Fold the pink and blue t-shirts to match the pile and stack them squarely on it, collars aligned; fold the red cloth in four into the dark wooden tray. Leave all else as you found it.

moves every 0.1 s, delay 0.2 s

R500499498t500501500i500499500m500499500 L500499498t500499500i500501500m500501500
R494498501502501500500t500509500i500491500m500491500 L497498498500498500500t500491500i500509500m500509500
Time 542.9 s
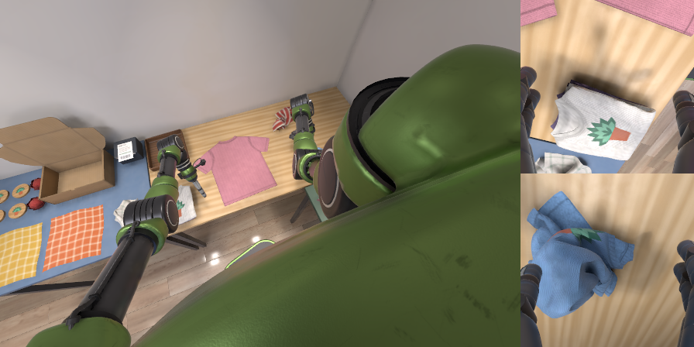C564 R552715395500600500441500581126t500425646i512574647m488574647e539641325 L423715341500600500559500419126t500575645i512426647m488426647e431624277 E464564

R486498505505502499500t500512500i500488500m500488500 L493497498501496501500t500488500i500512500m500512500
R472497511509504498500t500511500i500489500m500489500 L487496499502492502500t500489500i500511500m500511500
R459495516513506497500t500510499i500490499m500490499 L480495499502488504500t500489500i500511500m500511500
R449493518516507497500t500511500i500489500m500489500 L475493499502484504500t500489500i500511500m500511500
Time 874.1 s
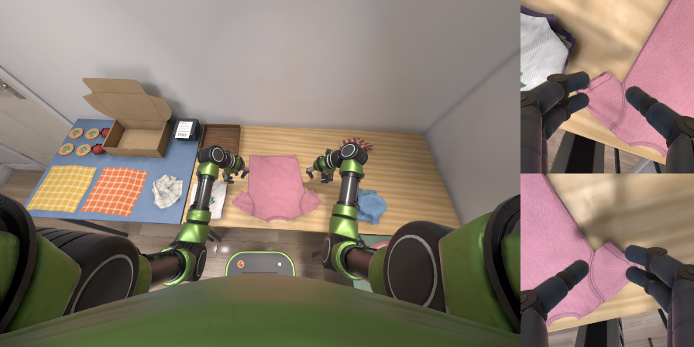C563 R565705350500600500597500476035t500473645i512525647m488525646e559653263 L472704350500600500595500531034t500527646i512475646m488475647e445654259 E500563

R483489539501493501500 L510490539501509500500
R483490539500493500500 L511490539501509500500
R483491540500493500500 L512491539501509500500
R482492541500493500500 L512492541500509500500
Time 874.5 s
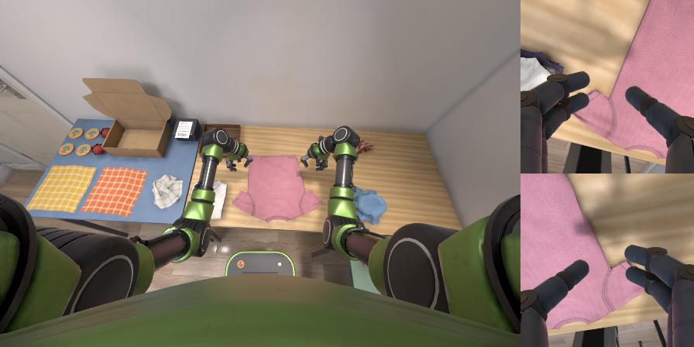C563 R559701364500600500599500484035t500473645i512525647m488525646e560650276 L475701363500600499598500520034t500527646i512475646m488475647e448650274 E500563

R482493541501493500500 L513493541500509500500
R481494541501493500500 L513494542500509500500
R482495539501493500500 L513495539501509499500
R484496534500494500500 L511496534501507499500
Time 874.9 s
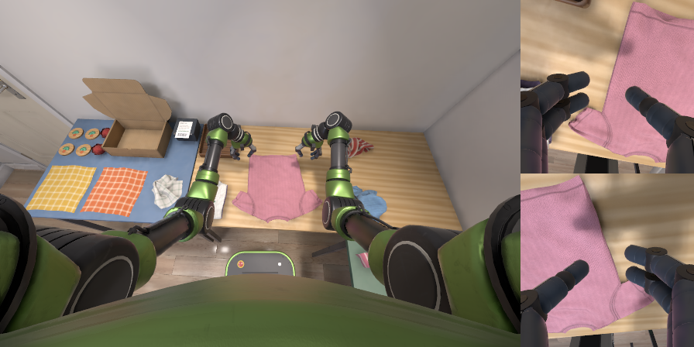C563 R554699377500600500600500492035t500473645i512525647m488525646e560643290 L479699377499600500599501511034t500527646i512475646m488475647e450644289 E500563

R487497525500495501500 L509497525501505500500
R492498514 L505497514500503500500
R496498506
R499498501501500500500
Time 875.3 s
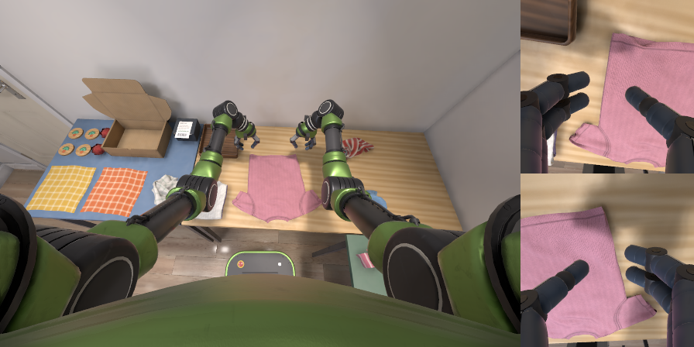C563 R548698388500600499600500499035t500473645i512525647m488525646e559635302 L483698388500600500600500502034t500527646i512475646m488475647e453635302 E500563

L500499499
hold
hold
hold
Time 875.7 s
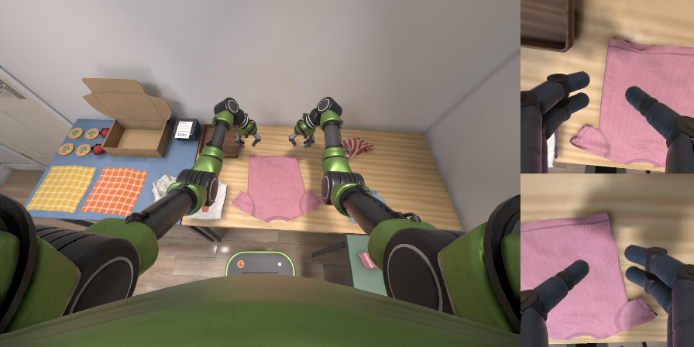C563 R547697390500600500600500500035t500473645i512525647m488525646e559634304 L484697390500600500600500501034t500527646i512475646m488475647e453633304 E500563

R500502499 L499502499
R500508498e500507503 L499508498e500507502
R500518498e500516503 L499517498e500516502
R499527498e500524503 L500527498e500524502
